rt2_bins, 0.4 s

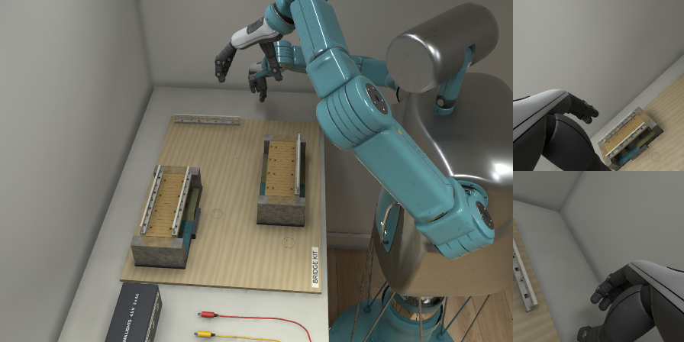R 481 -473 957, 2 -3 -100, 47 -88 3, 35, tips 15 22 124, 21 72 125, 4 72 125. L 468 -63 1292, 0 0 -100, -100 0 0, 96, tips 15 12 123, 21 -106 124, 4 -106 125. Base. Camera 382 883 1909, 6 -73 -69, -100 -8 0

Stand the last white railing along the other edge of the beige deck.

0 201 145 112 132 132 55 161 128 128 128 128 128 128 128 128 128 128 128 128 128 128 128 0 128 128 128 128 128 128 128 128 128 128 128 128
